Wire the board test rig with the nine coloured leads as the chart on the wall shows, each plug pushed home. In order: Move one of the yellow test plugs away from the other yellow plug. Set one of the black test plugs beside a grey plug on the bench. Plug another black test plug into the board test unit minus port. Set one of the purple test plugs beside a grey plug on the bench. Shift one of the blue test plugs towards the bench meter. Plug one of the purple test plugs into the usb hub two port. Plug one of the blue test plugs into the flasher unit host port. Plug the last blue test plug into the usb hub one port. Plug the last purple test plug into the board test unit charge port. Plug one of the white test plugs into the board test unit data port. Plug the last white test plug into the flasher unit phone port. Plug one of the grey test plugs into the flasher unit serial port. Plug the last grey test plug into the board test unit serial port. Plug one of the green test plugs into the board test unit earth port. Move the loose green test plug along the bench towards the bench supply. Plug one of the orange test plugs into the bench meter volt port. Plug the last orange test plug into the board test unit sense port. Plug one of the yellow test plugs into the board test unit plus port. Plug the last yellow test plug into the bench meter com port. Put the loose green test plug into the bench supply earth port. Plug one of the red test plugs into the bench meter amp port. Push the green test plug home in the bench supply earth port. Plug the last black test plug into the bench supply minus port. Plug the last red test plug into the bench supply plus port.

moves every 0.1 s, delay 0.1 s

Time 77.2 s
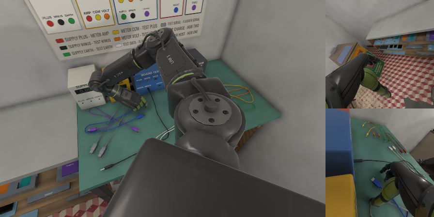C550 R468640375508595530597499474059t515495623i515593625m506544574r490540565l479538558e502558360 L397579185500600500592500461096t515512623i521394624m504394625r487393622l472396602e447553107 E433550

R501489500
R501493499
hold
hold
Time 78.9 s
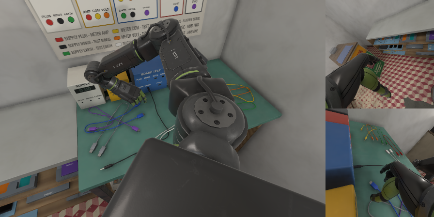C550 R468630375507595530595502470051t515502624i515592626m506544574r490540566l479539559e505552361 L397578185500600500592500461096t515512623i521394624m504394625r487393622l472396602e447553107 E433550

R500491486501522511500
R499494486502523512500
R499494485503523513500
R499494484504523512500
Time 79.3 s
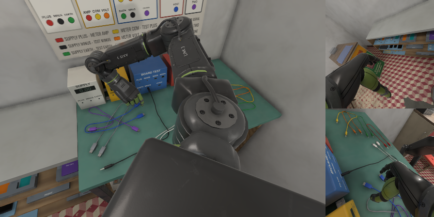C550 R467625369502595530579517441051t515502624i515592626m506544574r490540566l479539559e513551362 L397578185500600500592500461096t515512623i521394624m504394625r487393622l472396602e447553107 E433550

R499493483504524509500
R498493484504524506500
R497494484503525504500
R496494484501526501500
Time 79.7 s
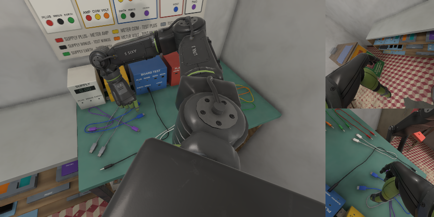C550 R465622362501593536550531419051t515502624i515592626m506544574r490540566l479539559e521551362 L397578185500600500592500461096t515512623i521394624m504394625r487393622l472396602e447553107 E433550

R495494485499526499500
R495494486497525496500
R496494487494524495500
R496494489492524494500e495497499
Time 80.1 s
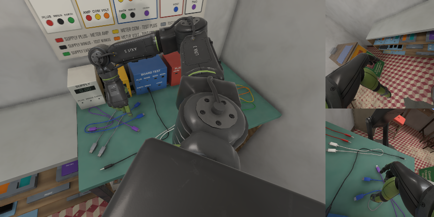C550 R464620355516593532515530406051t515502624i515592626m506544574r490540566l479539559e521551362 L397578185500600500592500461096t515512623i521394624m504394625r487393622l472396602e447553107 E433550

R497495490490523493500
R497494490489522494500
R497495490488522494500
R498495491487523495500
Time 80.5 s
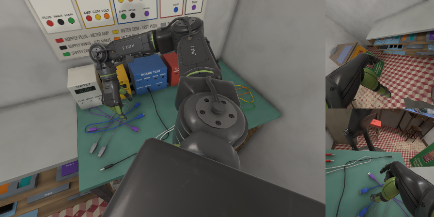C550 R463618350534594510483516403051t515502624i515592626m506544574r490540566l479539559e519551362 L397579185500600500592500461096t515512623i521394624m504394625r487393622l472396602e447553107 E433550

R499495491488522496500
R499496493491517498500
R500497494494512499500
R501498496497506500500
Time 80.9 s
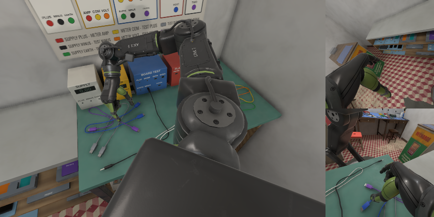C550 R462617345538591482454502411051t515502624i515592626m506544574r490540566l479539559e522553362 L397579185500600500592500461096t515512623i521394624m504394625r487393622l472396602e447553107 E433550

hold
R500499499500500500500
hold
R501499500
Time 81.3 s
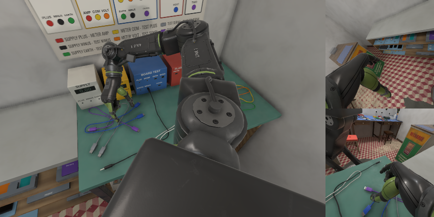C550 R462616344538590477449500414051t515502624i515592626m506544574r490540566l479539559e523553362 L397579185500600500592500461096t515512623i521394624m504394625r487393622l472396602e447553107 E433550

Rt500498500i500502500
Rt500494500i500507500
Rt500489500i500511499
Rt500488499i500511498
hold
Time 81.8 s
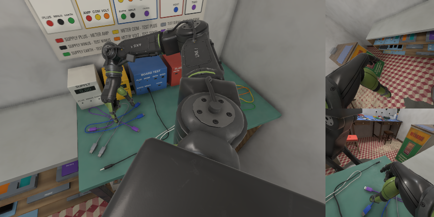C550 R462616344538590478449500414060t515496624i515599625m506544574r490540566l479539559e523553362 L397579185500600500592500461096t515512623i521394624m504394625r487393622l472396602e447553107 E433550

hold
hold
hold
hold
R501512499t500508502i500492502
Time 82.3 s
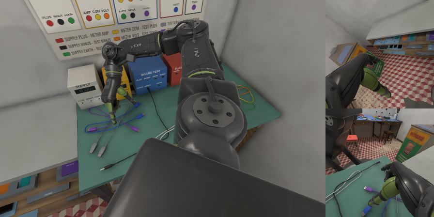C550 R462616344538590478449500414072t515488623i515605624m506544574r490540566l479539559e523553362 L397579185500600500592500461096t515512623i521394624m504394625r487393622l472396602e447553107 E433550

R502525498t500516500i500482498
R503535498t500516499
R503538498t500511496i500487491
R503529498t500509490i501488484
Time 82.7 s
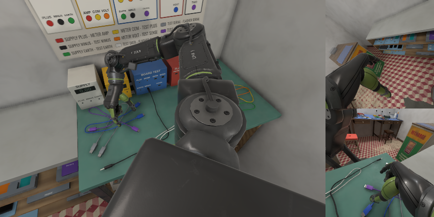C550 R462626344538590477449500414049t515502624i515589623m506544574r490540566l479539559e521556362 L397579185500600500592500461096t515512623i521394624m504394625r487393622l472396602e447553107 E433550

R502517499t501511485i501489487
R501507499t501510487i501490492
Rt501511491i501491498
R501499500t501510497i501494500
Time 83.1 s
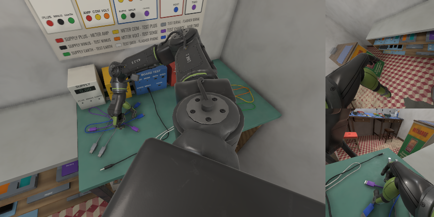C550 R463636343538590477449500414029t516515610i516575608m506544574r490540566l479539559e519559362 L397579185500600500592500461096t515512623i521394624m504394625r487393622l472396602e447553107 E433550

Rt501505499i501495500
Rt500502500
hold
Rt500502500
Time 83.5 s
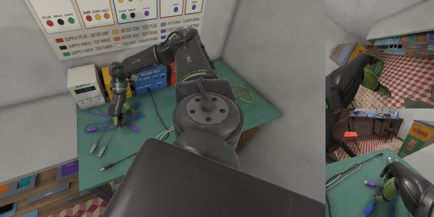C550 R463636343538590478449500414018t517523607i517568608m506544574r490540566l479539559e519559362 L397579185500600500592500461096t515512623i521394624m504394625r487393622l472396602e447553107 E433550

hold
R504504498500499500500t500502499i500497499
R509511495500498500500t500500499i500499500
R511515494500498500500t500501500i500501500
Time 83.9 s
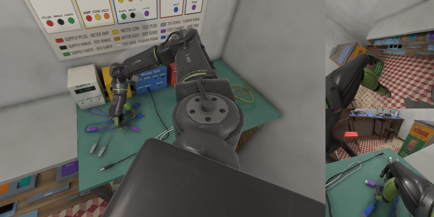C550 R464637343538590478450500413015t517525606i518566608m506544574r490540566l479539559e519559362 L397579185500600500592500461096t515512623i521394624m504394625r487393622l472396602e447553107 E433550

R511516495500498500500i500501500
R508514496500498500500
R504511498
R502507499
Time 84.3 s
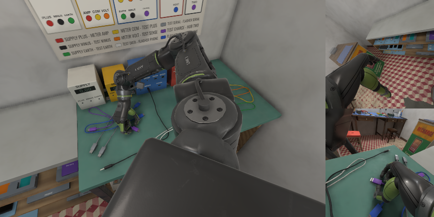C550 R468644341539590479453500412014t517526607i518567608m506544574r490540566l479539559e519561361 L397579185500600500592500461096t515512623i521394624m504394625r487393622l472396602e447553107 E433550

R501506499
R501504499t500501500
hold
Ri499501501
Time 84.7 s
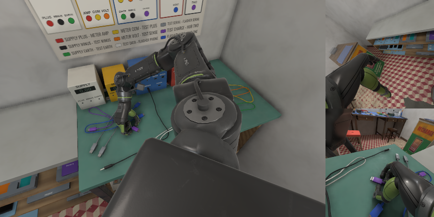C550 R468645341539590479453500412013t518527606i518566607m506544574r490540566l479539559e518562362 L397579185500600500592500461096t515512623i521394624m504394625r487393622l472396602e447553107 E433550

hold
hold
Rt499501501i500500501
Rt499504501i500496501
hold
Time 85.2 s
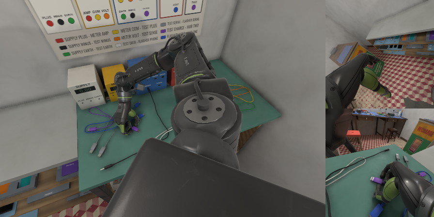C550 R468645341539590479453500412013t518527606i517566607m507544574r490540566l479539559e518562362 L397579185500600500592500461096t515512623i521394624m504394625r487393622l472396602e447553107 E433550

Rt499505501i500496501
Ri500495500
Rt499503500
Rt499498500i501495500
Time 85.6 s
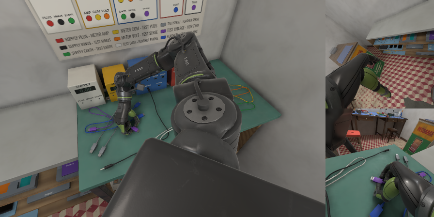C550 R468645341539590479453500412007t519531606i518562608m507544574r490540566l479539559e518562362 L397579185500600500592500461096t515512623i521394624m504394625r487393622l472396602e447553108 E433550

Ri500498500
Rt499507497i501493497m500500499r500501499l500500499
Rt500516493i502488493m500500497r500500497l500500497
Rt502521489i504483489
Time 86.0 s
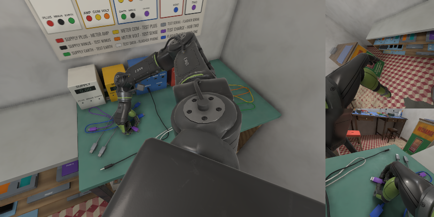C550 R468646341539590479453500412005t519531605i518558607m507544573r490540565l479539559e518562362 L397579185500600500592500461096t515512623i521394624m504394625r487393622l472396602e447553108 E433550

R502500500t502519490m500500497r500500497
R502495500t502520489i504481489m500500497r500500497l501501498e500495501
R503486503501495500500m500500497l501501498
R504475508502488501500t501517491i504482489m500500497r500500497l501501498
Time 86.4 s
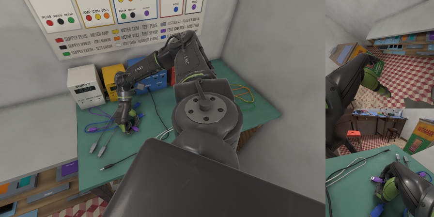C550 R468644341539590480453500411003t519533606i518559608m507544569r490540561l479540556e519560361 L397578185500600500592500461096t515512623i521394624m504394625r487393622l472396602e447553107 E433550

R508475512505482501500t501514492i503485490m500500497l500500498
R511483514508478502500t501516491i504483489m500500497r500501497l500500498
R513491515509476503500t502518489i504481487m500500497l500500498
R515495516509476504500t502519488i504481486m500500497r500501498l500501498
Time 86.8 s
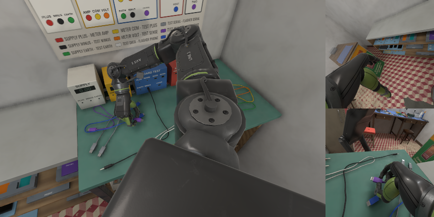C550 R472635348539592499481508402003t518533606i518559608m507544566r490540558l479540553e520557362 L397578185500600500592500461096t515512623i521394624m504394625r487393622l472396602e447553107 E433550

R516496516508477505500m500501498
R516496516508476506500t501515492i503484490m500501498r500501498
R518496517507476505500t501510495i503488493m500501498l500501498
R521496517505476504500t501508496i502490494
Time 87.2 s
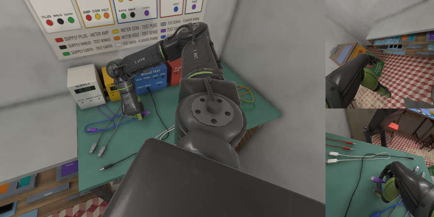C550 R478634356527593524516520403003t518534606i519559608m507545563r490541556l478541551e524555362 L397578185500600500592500461096t515512623i521394624m504394625r487393622l472396602e447553107 E433550

R527497518503475503500r499502499l500501499
R532498519501474501500m500500501
R536498520499475498500
R539498521498475495500t501510495i502488493l500500501
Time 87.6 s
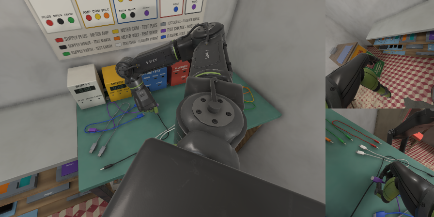C550 R490633365512593534551524417004t518533606i518559608m507545562r490543555l478542550e534554360 L397578185500600500592500461096t515512623i521394624m504394625r487393622l472396602e447553107 E433550

R542499522498476492500t501512494i503486492
R543499522499477490500t501514492i503485490
R543499521500479489500t502516491i504483489
R543499521500481489500t502518490i504481487
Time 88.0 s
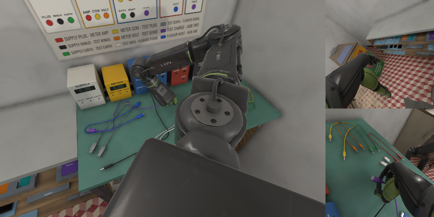C550 R508633376510593536579514441004t518533606i518559608m507545563r490543555l478542551e545554357 L397578185500600500592500461096t515512623i521394624m504394625r487393622l472396602e447553107 E433550

R542499520501482490500t502519489i504481486
R541499520502483491500
R535499517502485493500
R526499512501489496500e518500489 Le500499500
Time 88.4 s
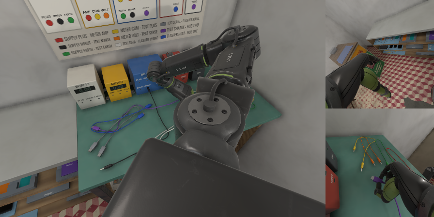C550 R527633385513591540593502464004t519533606i519559608m507545563r490543555l478542551e555553353 L397578185500600500592500461096t515512623i521394624m504394625r487393622l472396602e446553107 E433550

R515499507501494498500
Rt501515492i503484489
R500499500t501510495i502488493m500500499l500500499
Rt501508496i502491494
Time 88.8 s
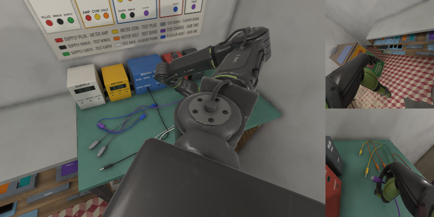C550 R532633388512590542596500472004t519533606i519559608m507545563r490543555l478542551e560553349 L397578185500600500592500461096t515512623i521394624m504394625r487393622l472396602e446553107 E433550

Rl501500500
hold
hold
hold
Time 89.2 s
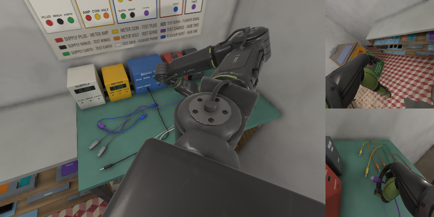C550 R532633388512590542596500472004t519533606i520559608m507545562r490543555l478542550e560553349 L397578185500600500592500461096t515512623i521394624m504394625r487393622l472396602e446553107 E433550

R510496495500498500500
R521492490500495500500
R532489489500491500500e535493473
R538488493501488500500e538492465
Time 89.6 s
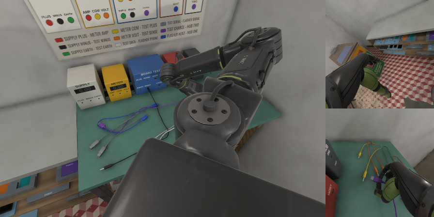C550 R538631385510590543597500477004t519533606i520559608m507545562r490543555l478542550e566552346 L397578185500600500592500461096t515512623i521394624m504394625r487393622l472396602e447553107 E433550

R539492505501484500500
R536496521501480499500
R527498534501477499500i501489493m500500501
R517500542501476500500t501511495i501487492e508493488
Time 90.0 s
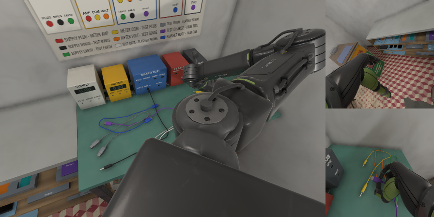C550 R554629391498590545600500504004t519533606i520559608m507545562r490543555l478542550e579547332 L397578185500600500592500461096t515512623i521394624m504394625r487393622l472396602e446553108 E433550

R505503546501478500500t501513494i502485491
R496507545501481500500t502515492i503484489
R492513535501487500500t502517491i504482488
R492517523501494500500t502519489i505481486
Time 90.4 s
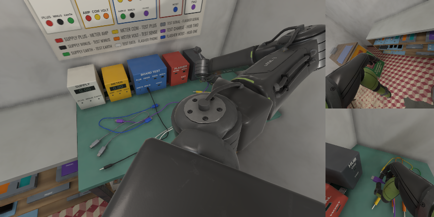C550 R555631410484589543594500534004t519533606i518559608m507545563r490543555l478542550e579545331 L397578185500600500592500461096t515512623i521394624m504394625r487393622l472396602e446553107 E433550

R493515514
R495510507e493509509
R497505503t501517491i504482488
Rt501513493i503486491m500500499
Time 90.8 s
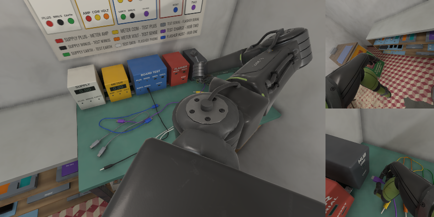C550 R553638415483589543593500537004t519533606i518559607m507545563r490543555l478542550e575549337 L397579185500600500592500461096t515512623i521394624m504394625r487393622l472396602e447553107 E433550

Rt500508496i502490494l500500499
Rt500507497
Rl500499500
hold
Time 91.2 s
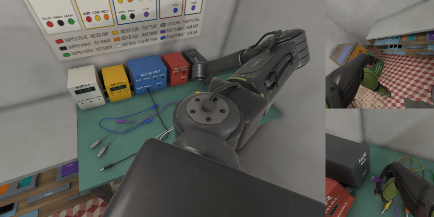C550 R553638415483589543593500537004t519533606i518559608m507545562r490543555l478542550e574549338 L397579185500600500592500461096t515512623i521394624m504394625r487393622l472396602e447553107 E433550

hold
R499499499
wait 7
R499499503499499498500
R498500506498497496500
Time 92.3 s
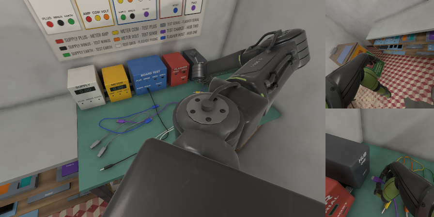C550 R553638415483589543593500537004t519533606i518559608m507545562r490543555l477542550e574549338 L397579185500600500592500461096t515512623i521394624m504394625r487393622l472396602e447553107 E433550

R498500507497496495500
R499500507497497496500
R499499507499498497500
R497499506500499499500
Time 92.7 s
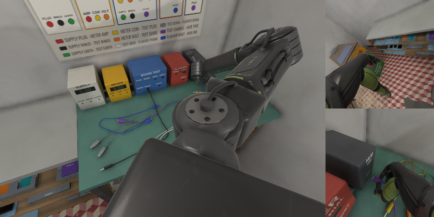C550 R553639419487591538591495542004t519533606i518559608m507545562r490543555l477542550e572549340 L397579185500600500592500461096t515512623i521394624m504394625r487393622l472396602e447553107 E433550

hold
hold
hold
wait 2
R499498501
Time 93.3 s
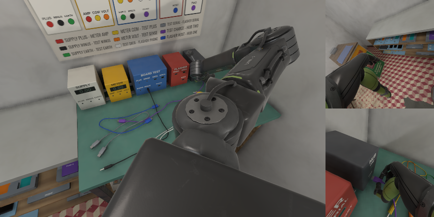C550 R552639420487591539591495542004t519533606i518559608m507545562r490543555l477542550e570549341 L397579185500600500592500461096t515512623i521394624m504394625r487393622l472396602e447553107 E433550

R499498502
R499499503
R498499504
R497499504
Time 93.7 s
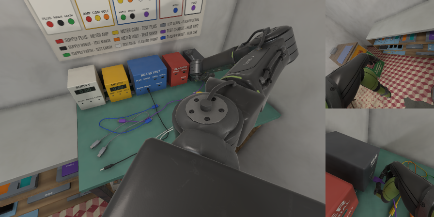C550 R552639421487591539591495542004t519533606i518559608m507545562r490543555l477542550e570550342 L397579185500600500592500461096t515512623i521394624m504394625r487393622l472396602e447553107 E433550

R496498504
Rt500510496i502488493m500500501r500500501l501500501
Rt501512494i503486491
Rt501514493i503485490
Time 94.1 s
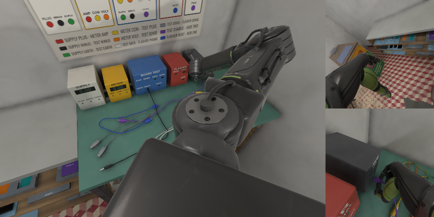C550 R552639422487591539591495542004t519533606i518559608m507545562r490543556l478542551e569550343 L397579185500600500592500461096t515512623i521394624m504394625r487393622l472396602e447553107 E433550

Rt502516492i504483489
Rt502519489i504480486
R495499503501500500500
R494499505502501501500t502520489
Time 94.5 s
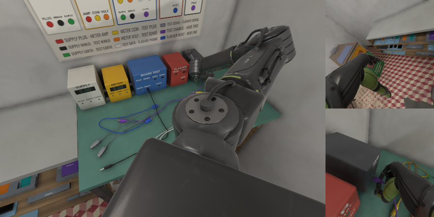C550 R552639422487591539591495542004t518533606i518559607m507545563r490543556l478542551e569550343 L397579185500600500592500461096t515512623i521394624m504394625r487393622l472396602e447553107 E433550

R493499506
R493498507
R492498508
R492498509
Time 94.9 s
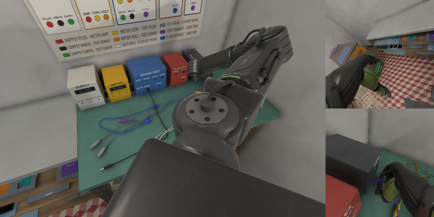C550 R551638424487591540591495540003t516534606i518559608m507545563r490543556l478542551e568550344 L397579185500600500592500461096t515512623i521394624m504394625r487393622l472396602e446553108 E433550

R492499508
R492500507
hold
R493501506
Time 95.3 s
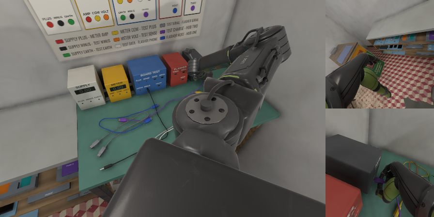C550 R551638424488591540591495540003t515534605i518559608m507545563r490543556l478542551e567550345 L397579185500600500592500461096t515512623i521394624m504394625r487393622l472396602e446553108 E433550

R493501506
Rt507519490i505479485
hold
R494499504
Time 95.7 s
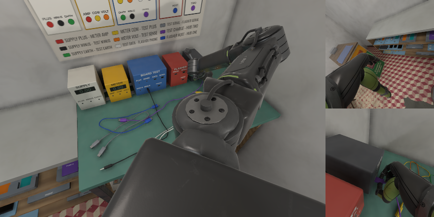C550 R550639425487591540591495540003t516534606i518559608m507545563r490543556l478542551e566550345 L397579185500600500592500461096t515512623i521394624m504394625r487393622l472396602e446553108 E433550

R497498501
R499499499
R500499498
R499499498
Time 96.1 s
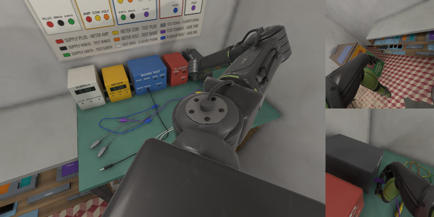C550 R551639424487591540591495541003t518534606i518559608m507545563r490543556l478542551e567550344 L397579185500600500592500461096t515512623i521394624m504394625r487393622l472396602e446553107 E433550

R498499500
R498499501t503516492i504483488r500500499
Rt503512495i503486491m500500499l500501499
R498499501t503514494i503485490
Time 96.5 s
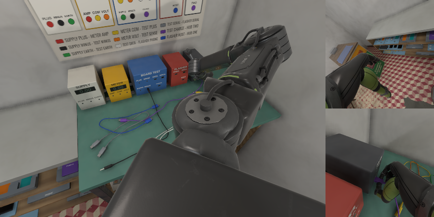C550 R551639424487591540591495541003t518533606i518559608m507545563r490543556l478542551e567550344 L397579185500600500592500461096t515512623i521394624m504394625r487393622l472396602e447553107 E433550

Rt503516493i504483489
Rt503518491i504481487l501500500
Rt503515493i503484490m500500501l500500501
Rt501505498i501494497m500500501l500500501
